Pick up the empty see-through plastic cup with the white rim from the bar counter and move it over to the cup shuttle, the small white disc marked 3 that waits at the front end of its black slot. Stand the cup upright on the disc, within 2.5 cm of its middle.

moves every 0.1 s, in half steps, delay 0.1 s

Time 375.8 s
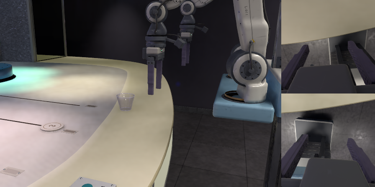C515 R554544561500600500534500594080e617448540 L513554465500600500534500594080e572449456

hold
L495506510503504501500
L485514524507512503500
L473526546512522507500
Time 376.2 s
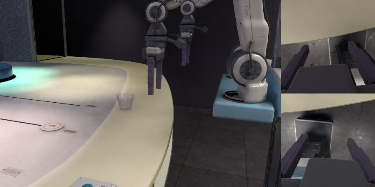C515 R554544561500600500534500594080e617448540 L512554466500600501535499594080e571449456

L461538565515534509500
L455546579519540511500
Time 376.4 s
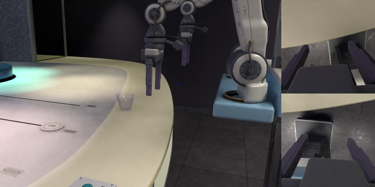C515 R554544561500600500534500594080e617448540 L510556469499600504541497591080e568449457

L451550586520544513500
L449550587521544515500
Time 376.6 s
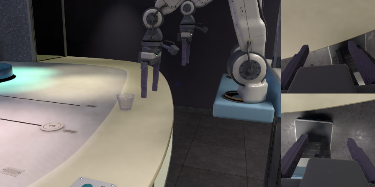C515 R554544561500600500534500594080e617448540 L507560476497600509551494586080e563450458

L448550590521544515500
L450550589523544514500
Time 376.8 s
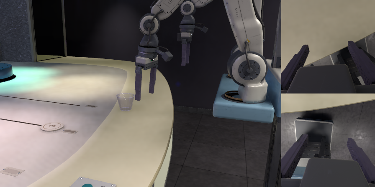C515 R554544561500600500534500594080e617448540 L503564483494599515561492579080e558452460

L451550591523546514500
L452550592523546514500
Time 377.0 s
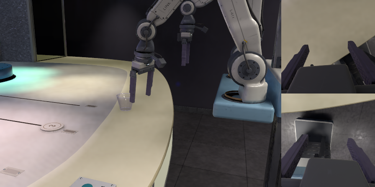C515 R554544561500600500534500594080e617448540 L499568490493597521570489570080e552454463

L452550592523546514500
L455550593523544514500
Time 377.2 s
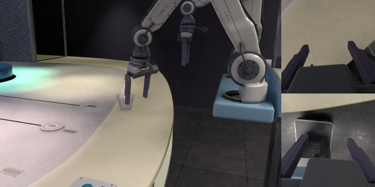C515 R554544561500600500534500594080e617448540 L496571495493596527577488563080e549456464

L455550593523544514500
L456548595524544515500
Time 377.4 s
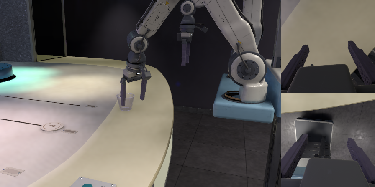C515 R554544561500600500534500594080e617448540 L492575502494594533584487552080e543459467

L459548595524546515500
L462546596524546515500
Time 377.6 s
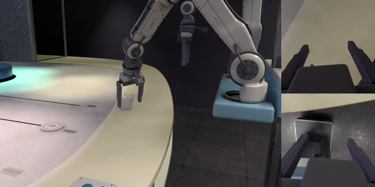C515 R554544561500600500534500594080e617448540 L488579511495591541592488538080e534466471

L464546596523546514500
L467544600523544514500
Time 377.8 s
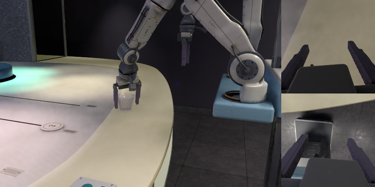C515 R554544561500600500534500594080e617448540 L485583518497588547596490526080e529471474

L472544601523544514500
L479540604523544514500
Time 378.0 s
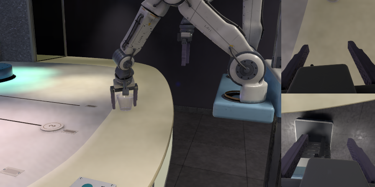C515 R554544561500600500534500594080e617448540 L482587526500585552599492514080e525477477

L487538606523544514500
L495530596519538511500
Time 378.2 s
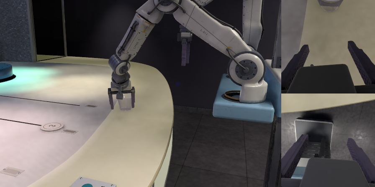C515 R554544561500600500534500594080e617448540 L481590534504582557600495501080e521483481

L501522580514526507500
L504512554508514505500
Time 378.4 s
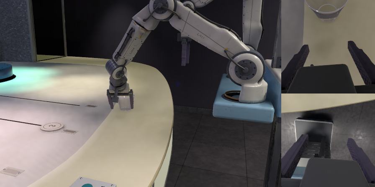C515 R554544561500600500534500594080e617448540 L480592540506580560600498493080e520485482

L503506531504506502500
hold
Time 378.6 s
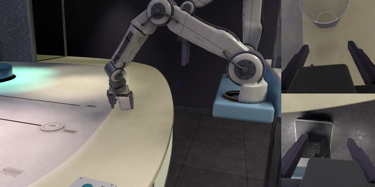C515 R554544561500600500534500594080e617448540 L481594546509578562599500487080e519489486

hold
hold
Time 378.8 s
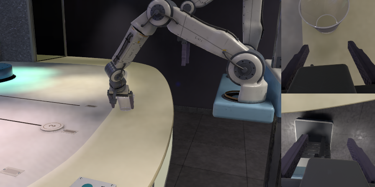C515 R554544561500600500534500594080e617448540 L481594547509578562599500486080e519489486

L499500503
L501504513504500500500
L503510527509500499500
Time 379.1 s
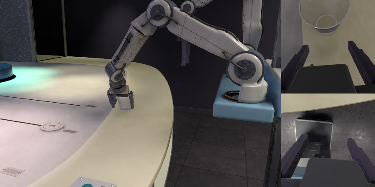C515 R554544561500600500534500594080e617448540 L481594547509578562599500486080e519489486

L509514547513500499500
L509516563516500499500
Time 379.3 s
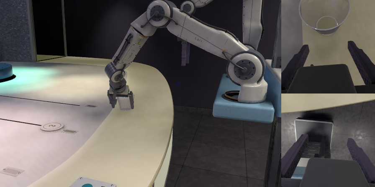C515 R554544561500600500534500594080e617448540 L481595549509576564599500486080e518491487

L513516568516500499500
L508512564513500499500
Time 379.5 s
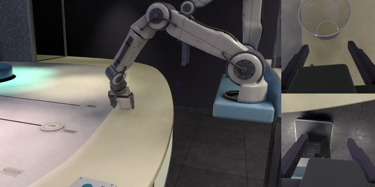C515 R554544561500600500534500594080e617448540 L482596553509574566599500486080e518492488

L507508552
L504506540
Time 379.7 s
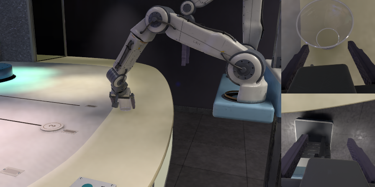C515 R554544561500600500534500594080e617448540 L482597559510571570599500486080e518496492

L505504526
hold
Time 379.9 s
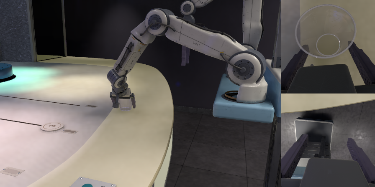C515 R554544561500600500534500594080e617448540 L483597562510570570599500486080e518497493

hold
L500500500500500500497
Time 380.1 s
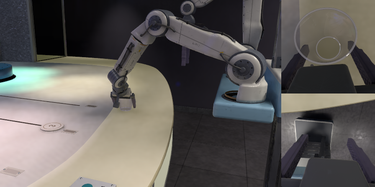C515 R554544561500600500534500594080e617448540 L483598564510570570599500486080e518497494

hold
L500500500500500500497
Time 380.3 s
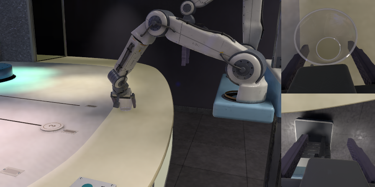C515 R554544561500600500534500594080e617448540 L483598564510570570599500486077e518497494

hold
L500500500500500500497
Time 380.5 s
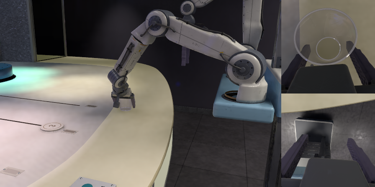C515 R554544561500600500534500594080e617448540 L483598564510570570599500486074e518498494

hold
L500500500500500500497
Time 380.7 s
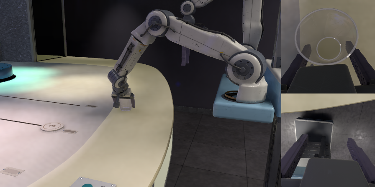C515 R554544561500600500534500594080e617448540 L483598564510570570599500486071e518498494

hold
L500496500
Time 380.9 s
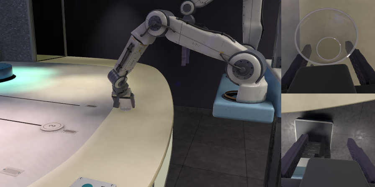C515 R554544561500600500534500594080e617448540 L483598564510570570599500486069e518498494

L499486498500496500497
L495472496500490500500
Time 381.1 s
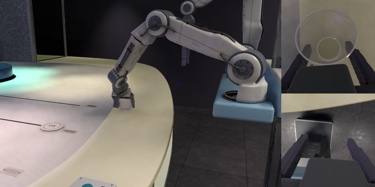C515 R554544561500600500534500594080e617448540 L483598564510570570599500486069e518498494

L485454491500478500500
L475444483500470500500
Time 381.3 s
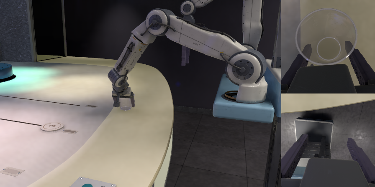C515 R554544561500600500534500594080e617448540 L483595563508570571599500489068e519494493

L469452477500470500500
L470466476500474500500
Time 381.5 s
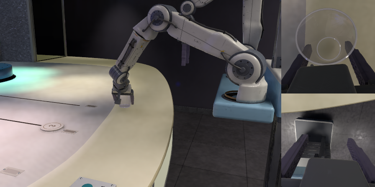C515 R554544561500600500534500594080e617448540 L481591562502570571600500497068e521490491

L479482482
hold
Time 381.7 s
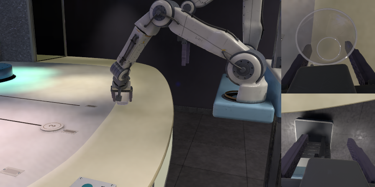C515 R554544561500600500534500594080e617448540 L478588560497570571600500504068e522488490

L495496496500496500500
hold
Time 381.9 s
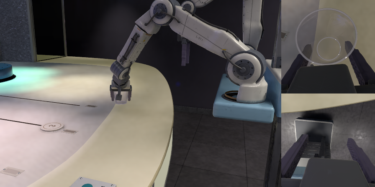C515 R554544561500600500534500594080e617448540 L477588559496570571600500506068e522487490

hold
hold
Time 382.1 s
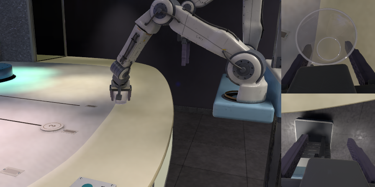C515 R554544561500600500534500594080e617448540 L477588559495570571600500507068e522487490

L490498492500498500500
L476496482500494500500
L455496463500488500500
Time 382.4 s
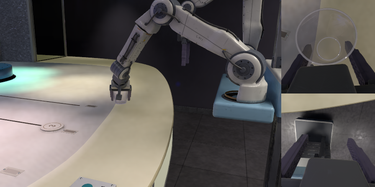C515 R554544561500600500534500594080e617448540 L477588559495570571600500507068e522487489

L437494446500482500500
L420494430500476500500
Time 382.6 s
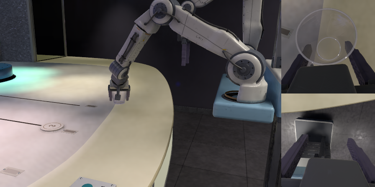C515 R554544561500600500534500594080e617448540 L473587556493570571599500510068e521487487

L407494422500474500500
L400494414500472500500
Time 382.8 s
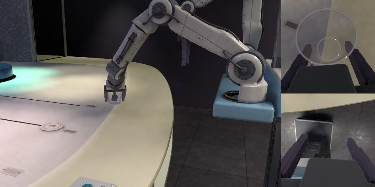C515 R554544561500600500534500594080e617448540 L467587551488570570599500517068e519488484

L396494412500470500500
L395496410500470500500
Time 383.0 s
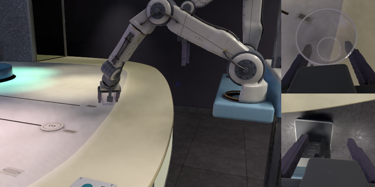C515 R554544561500600500534500594080e617448540 L459586544483570569597500524068e517489480

L395498410498470501500
L395500410498470501500
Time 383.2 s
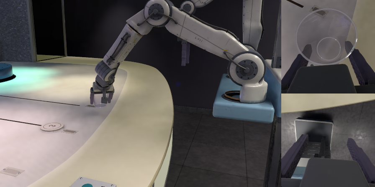C515 R554544561500600500534500594080e617448540 L451586537478570568595500532068e514490476

L394500409498470501500
L397502409500470500500
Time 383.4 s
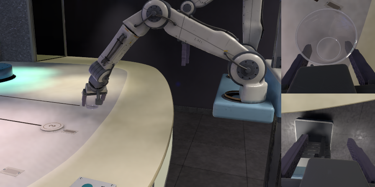C515 R554544561500600500534500594080e617448540 L443586530472571565592500539068e512492473

L395506410500470500500
L397510409500470500500
